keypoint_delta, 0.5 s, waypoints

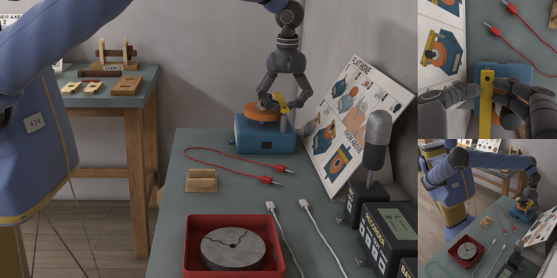R 215 405 1180, 0 100 1, -100 0 2, 18, tips 0 -22 158, 15 18 160, -15 19 160. Base. Camera 538, 0 39 92, 100 0 0

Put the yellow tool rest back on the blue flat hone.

R501512496484500508512500508t500510495i500491496m500490494 B500500499
